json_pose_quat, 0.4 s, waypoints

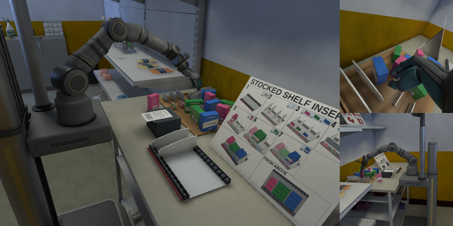R 655 69 108, 39 17 -90, 27 -96 -6, 14, tips 12 26 105, 18 53 105, 3 52 105. Base. Camera 45 -867 495, 39 81 -44, 90 -43 3
{"arm": {"position": [0.655, 0.069, 0.108], "rotation": [0.058, -0.967, -0.127, -0.211], "gripper": 0.014, "thumb": [0.012, 0.026, 0.105], "index": [0.018, 0.053, 0.105], "middle": [0.003, 0.052, 0.105]}, "base": [0.000, 0.000, 0.000]}

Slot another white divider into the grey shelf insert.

{"arm": {"position": [0.682, 0.103, 0.084], "rotation": [0.001, -0.956, -0.003, -0.292], "index": [0.018, 0.052, 0.105]}}
